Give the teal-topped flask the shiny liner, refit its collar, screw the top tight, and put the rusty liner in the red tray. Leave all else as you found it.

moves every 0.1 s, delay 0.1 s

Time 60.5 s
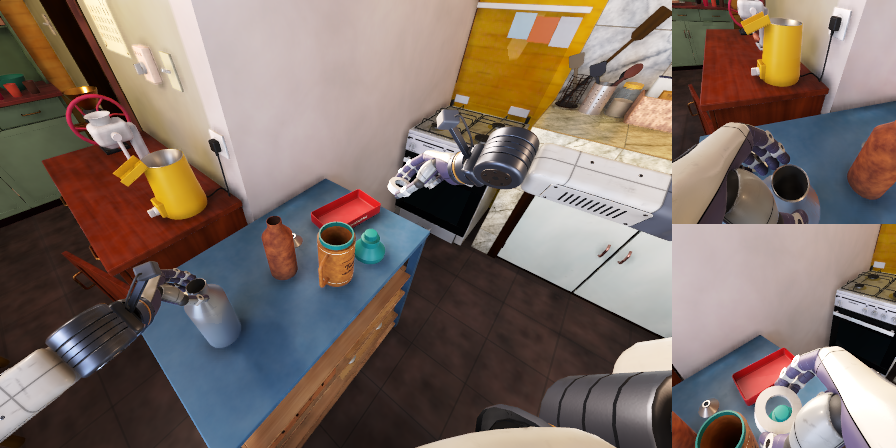C542 R535582374438577514523500597044t517516625i524576625m506576625r490543556l478542551e625551292 L420622332544577547573500431052t515485624i521419625m504417625r488417622l473415609e370592224 E479543

Lt500495500i500505500m500505500r500505500l500504500
Lt500495500
L500499500500499500500t500495500i500505500m500505500r500505500l500504500
Lt500496500i500505500m500505500r500505500l500504500
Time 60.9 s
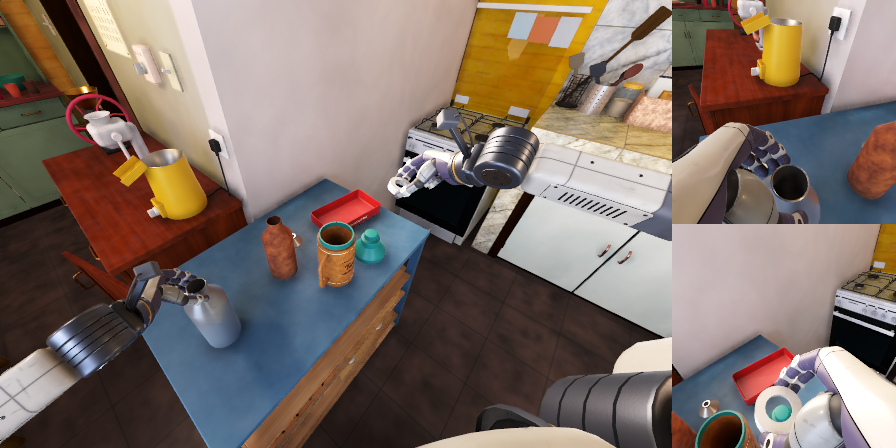C542 R535582374438577514523500597044t517516625i524576625m506576625r490543556l478542551e625551292 L420622332544577547573500431048t515485624i521422625m504421625r488421622l473418609e370592224 E479543

Rt500527494 Lt500496500i500505500m500505500r500505500l500504500
Lt500496500i500505500m500505500r500506500l500504500
Lt500501500i500505500m500505500r500506500l500504500
Li500501500m500505500r500506500l500504500
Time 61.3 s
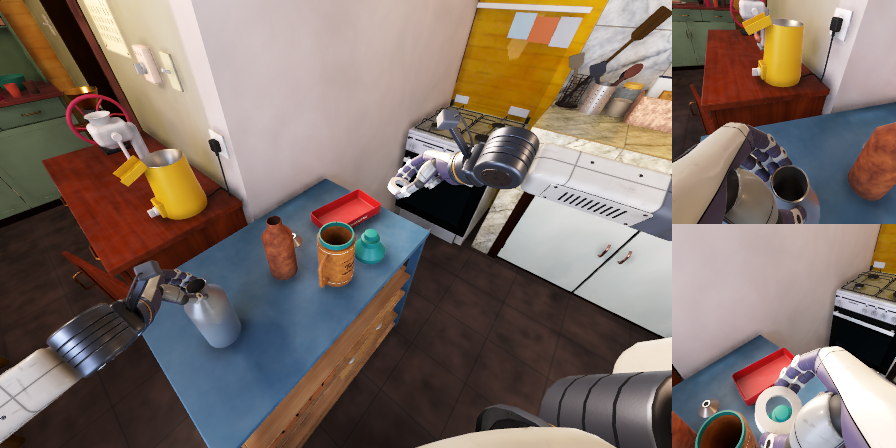C542 R535582374438577514523500597044t515516624i524575625m506576625r490543556l478542551e625551292 L420622332544577547573500432039t515481624i521428625m504427625r488427622l473423609e370592224 E479543

Lt500494499i500503499m500500499r500505500l500507500
Lt501482497i500506498m500501499
Lt502474494i499511498m500504499
L500497500500501500500t502474493i499513497m500506498r500505498
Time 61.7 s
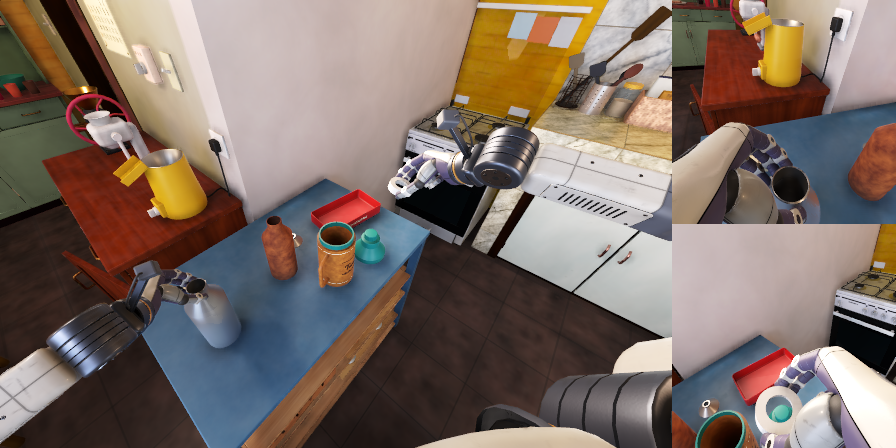C542 R535582374438577514523500597044t515516624i524575625m506576625r490543556l478542551e625551292 L420622332544577547573500432036t515480624i521429625m504428625r488432622l472431609e370592224 E479543

L500492500t502475493i499515496m500508498r500506498l500502500
L501483501t502475493i500516496
L504474502r500503499
L509465505r500502500e498491517
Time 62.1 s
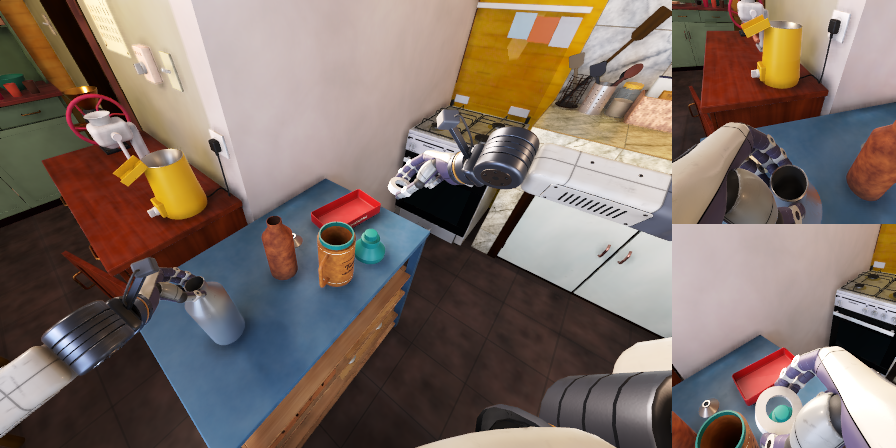C542 R535582374438577514523500597044t515516624i524575625m506576625r490543556l478542551e626551292 L421618332544577547573500431035t515478624i521429625m503429625r488435621l472433609e369591226 E479543

L514459508501500499500e500490524
L520455512e503492532
Rt503527494 L524454515501500499500e508494539
L527453517501500499500e512492545
